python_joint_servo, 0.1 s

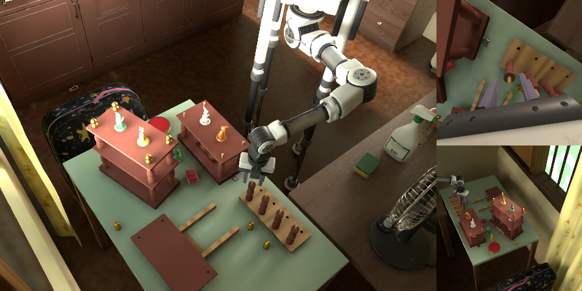R joints -47 100 102 96 -99 -77 -57, 772 -5 138, 0 -1 -100, -16 99 -1, 42. Torso joints 664. Base. Camera 1531 67 1276, -59 -16 -79, -33 94 5
arm.servo_j([-0.812, 1.739, 1.784, 1.683, -1.722, -1.336, -0.994])
arm.gripper.move(0.042)
torso.move(0.664)
base.move(0.000, 0.000, 0.000)

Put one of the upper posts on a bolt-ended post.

arm.servo_j([-0.808, 1.730, 1.790, 1.676, -1.715, -1.333, -0.994])
